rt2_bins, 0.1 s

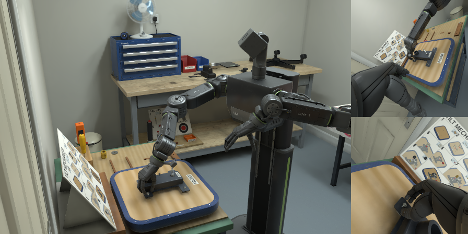R 679 -21 99, 0 0 -100, 100 -8 0, 20, tips 13 23 105, 20 55 105, 6 56 105, -8 33 56, -18 33 50. L 431 252 330, 0 0 -100, -71 70 0, 81, tips 13 10 103, 18 -89 104, 3 -90 105, -11 -90 102, -24 -88 86. Base. Camera 1275 1001 890, -55 -75 -36, -81 59 -1

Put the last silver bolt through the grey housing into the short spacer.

0 128 128 133 128 128 128 193 128 128 128 128 128 128 128 128 128 128 128 128 128 128 128 128 128 128 128 128 128 0 128 128 128 128 128 128 128 128 128 128 128 128 128 128 128 128 128 128
